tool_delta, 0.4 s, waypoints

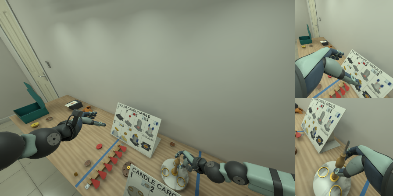R 175 594 292, -52 85 6, 11 0 99, 38, tips 13 14 105, 21 65 106, 5 64 105, -8 33 55. L -218 306 329, 60 55 58, 70 0 -72, 81, tips 13 10 103, 18 -89 104, 3 -89 105, -11 -90 102. Base. Camera 746, 0 51 86, 100 0 0

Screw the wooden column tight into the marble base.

R501502500551500418499t500499500i500500500m500501500r500500499 L500500501 B500500500
